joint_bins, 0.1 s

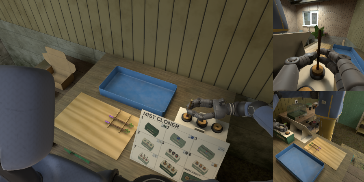R joints 71 76 -93 95 -26 71 132, 653 -384 213, -9 99 -13, 100 9 0, 3, tips 0 -13 176, 15 12 178, -15 12 178. Torso joints 796. Base. Camera -39 -230 1068, 67 13 -74, 18 -98 -1

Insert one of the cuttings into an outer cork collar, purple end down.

127 127 127 126 128 128 126 0 128 128 128 128 128 128 128 128 128 128 128 128 128
